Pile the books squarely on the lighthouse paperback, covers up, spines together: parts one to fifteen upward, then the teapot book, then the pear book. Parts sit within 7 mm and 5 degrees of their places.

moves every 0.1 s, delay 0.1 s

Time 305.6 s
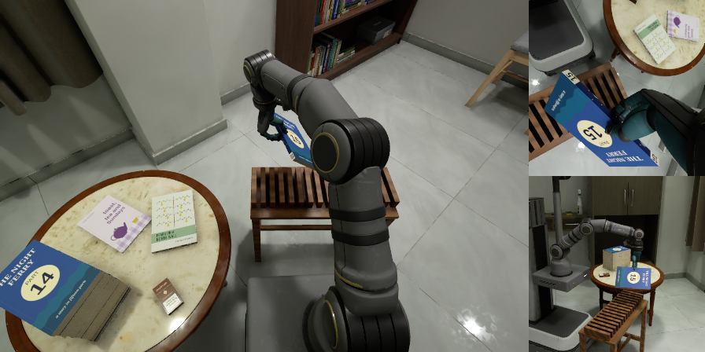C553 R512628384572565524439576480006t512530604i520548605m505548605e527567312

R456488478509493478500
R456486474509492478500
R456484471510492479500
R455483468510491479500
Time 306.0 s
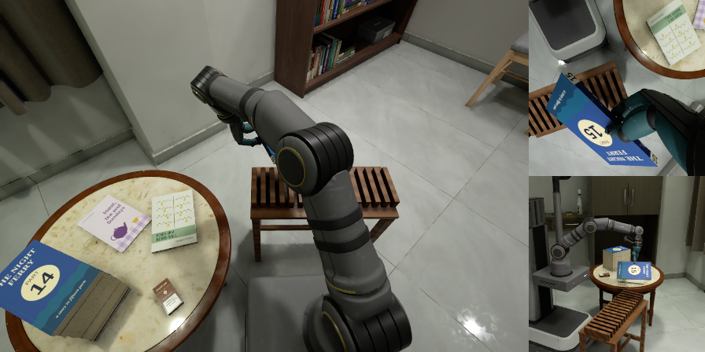C553 R497623377584541536463591484006t512530604i520548605m505548605e515568307

R455482466510490480500
R456482465509489481500
R463484470508490485500
R473488477506493489500
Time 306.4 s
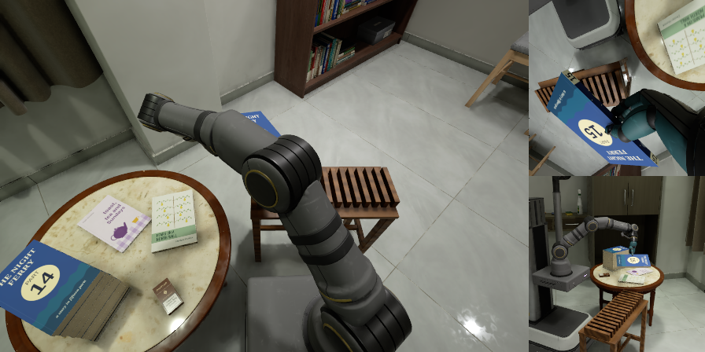C553 R483617367586519548483598491006t512530604i520548605m505548605e507569302

R485493487504496493500
hold
hold
hold
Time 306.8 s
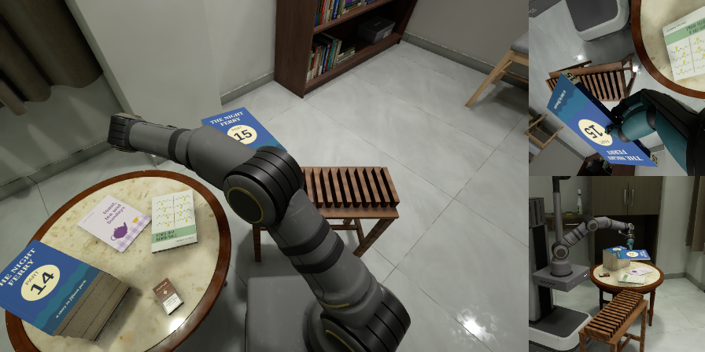C553 R476614362583507555494600496006t512530604i520548605m505548605e502570299

hold
hold
hold
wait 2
B499502503
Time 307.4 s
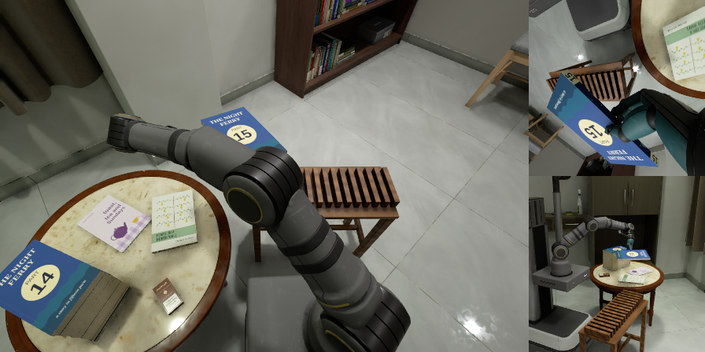C553 R476614362583507555494600496006t512530604i520548605m505548605e502570299

B498508512
R501499500 B496517525
B493526539
B491535551
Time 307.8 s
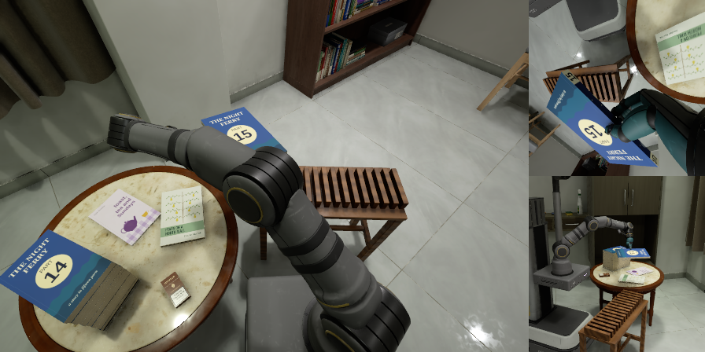C553 R476614362583507555494600496006t512530604i520548605m505548605e502570299

B489541561
B487546569
B485550575
B484553579
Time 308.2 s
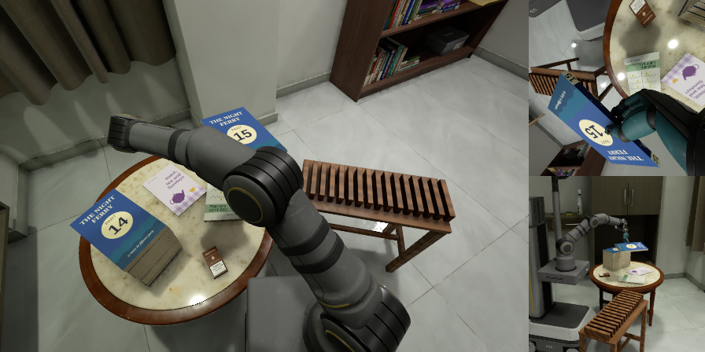C553 R476614362583507555494600496006t512530604i520548605m505548605e506570301

B484553579
B484551578
B485549573
B487545567
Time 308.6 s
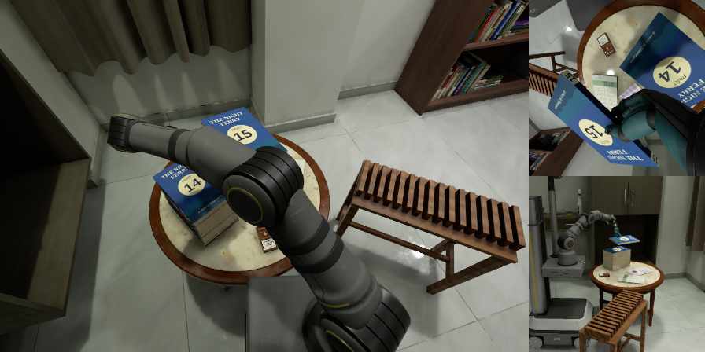C553 R476614362583507555494600496006t512530604i520548605m505548605e506570301

B489539558
B491531547
B494523534
B497514521
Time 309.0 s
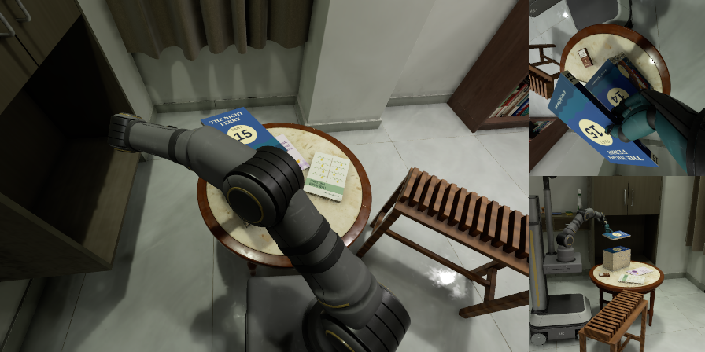C553 R476614362583507555494600496006t512530604i520548605m505548605e502570299

hold
hold
hold
hold
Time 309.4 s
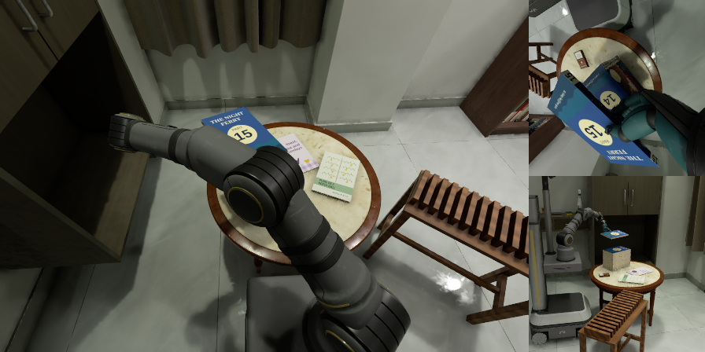C553 R476614362583507555494600496006t512530604i520548605m505548605e502570299

hold
hold
hold
hold
